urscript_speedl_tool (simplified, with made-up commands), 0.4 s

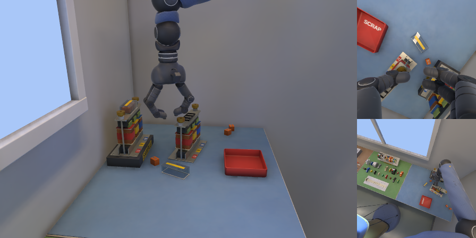R -33 302 879, 0 100 0, -95 0 -31, 26, tips 0 -25 158, 15 24 160, -15 23 160. Base. Camera 1322, 0 34 94, 100 1 0

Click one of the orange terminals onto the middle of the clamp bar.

speedl(in_tool([0.002, 0.041, 0.023, 0.01, 0.01, -0.69]), a=5)
rq_move(211)
set_thumb([0.000, 0.000, 0.000])
set_index([0.000, 0.000, 0.000])
set_middle([0.000, 0.000, 0.000])
set_base([0.000, 0.000, 0.000])
